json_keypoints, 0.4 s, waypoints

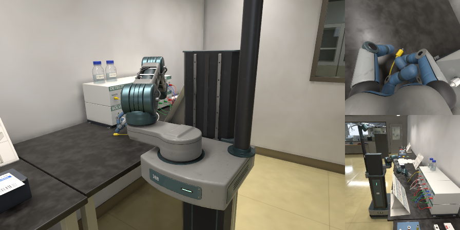R -150 -544 833, 55 -43 -72, -78 -57 -26, 9, tips 0 -41 157, 6 0 150, 0 -12 139, 23 0 98. Base. Camera 607 357 1250, -78 -55 -29, -57 82 -2
{"arm": {"points": [-215.7, -493.1, 918.7, -138.2, -536.0, 836.4, -161.3, -552.7, 828.7], "thumb": [0.0, -40.8, 157.1], "index": [6.0, 0.0, 149.7], "middle": [0.0, -12.3, 138.8], "ring": [23.3, 0.0, 97.9]}, "base": [0.0, 0.0, 0.000]}

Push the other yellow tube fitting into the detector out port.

{"arm": {"points": [-212.6, -496.9, 894.6, -133.0, -538.9, 813.2, -161.6, -559.1, 803.7], "thumb": [0.0, -41.5, 157.1], "index": [-7.9, 0.0, 138.8], "middle": [0.0, -5.7, 144.5], "ring": [23.3, 0.0, 97.8]}, "base": [0.2, 0.0, 0.000]}
